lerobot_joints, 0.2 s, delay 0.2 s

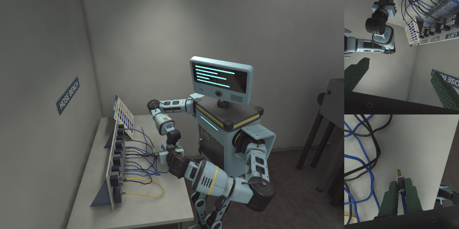R joints 90 42 -106 137 -113 102 -3, 278 -227 122, 7 -36 -93, -99 -17 -1, 14. L joints 105 52 -81 98 -26 60 -63, 437 106 451, -15 -93 -33, 99 -15 0, 110. Torso joints 508. Base. Camera 761 833 1085, -38 -78 -49, -90 44 1
{"right_j1.pos": 90.4, "right_j2.pos": 42.2, "right_j3.pos": -106.0, "right_j4.pos": 136.7, "right_j5.pos": -112.6, "right_j6.pos": 101.5, "right_j7.pos": -2.6, "right_grip.pos": 12, "left_j1.pos": 104.8, "left_j2.pos": 52.4, "left_j3.pos": -81.5, "left_j4.pos": 98.2, "left_j5.pos": -25.6, "left_j6.pos": 60.1, "left_j7.pos": -63.5, "left_grip.pos": 100, "t1.pos": 508.1, "forward.pos": 0.0, "left.pos": 0.0, "turn_left.pos": 0.0}

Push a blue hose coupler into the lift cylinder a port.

{"right_j1.pos": 99.3, "right_j2.pos": 33.4, "right_j3.pos": -103.9, "right_j4.pos": 128.8, "right_j5.pos": -111.5, "right_j6.pos": 97.5, "right_j7.pos": -31.6, "right_grip.pos": 0, "left_j1.pos": 104.9, "left_j2.pos": 52.4, "left_j3.pos": -81.4, "left_j4.pos": 98.3, "left_j5.pos": -25.6, "left_j6.pos": 60.1, "left_j7.pos": -63.4, "left_grip.pos": 100, "t1.pos": 507.5, "forward.pos": 0.1, "left.pos": -0.1, "turn_left.pos": 0.0}
